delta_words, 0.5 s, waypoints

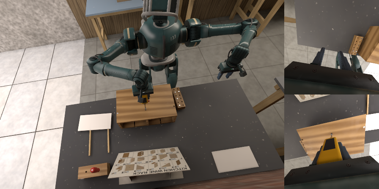R -52 779 404, 0 100 -2, -99 0 -13, 42. L 445 788 537, 0 100 0, -99 0 -11, 44. Base. Camera 1105, -7 87 48, 100 8 0

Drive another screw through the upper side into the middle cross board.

R down 18 near 1 tipaway 1 close 10 L near 1 tipaway 0 B500500500
